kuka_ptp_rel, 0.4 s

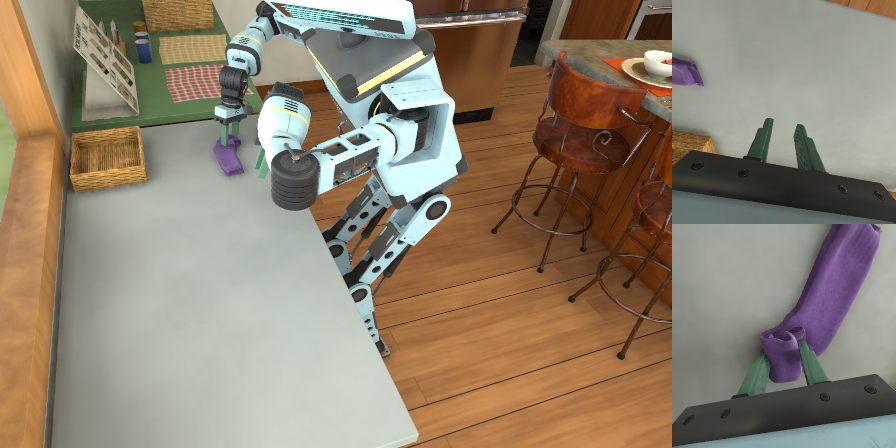R joints 116 74 -113 127 -109 59 -73, 401 -314 818, 17 14 -98, 75 63 22, 39. L joints 115 28 -86 135 73 -98 104, 378 78 959, 34 -1 -94, 2 100 0, 30. Torso joints 409. Base. Camera 596 1180 1741, -28 -70 -65, -94 33 5

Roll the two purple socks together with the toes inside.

R: PTP_REL {A1 2.47, A2 -9.16, A3 -0.24, A4 -5.52, A5 7.90, A6 12.10, A7 1.11}
R: GRIP(36.2)
L: PTP_REL {A1 -0.06, A2 -0.06, A3 -0.07, A4 -0.01, A5 -0.06, A6 0.01, A7 0.06}
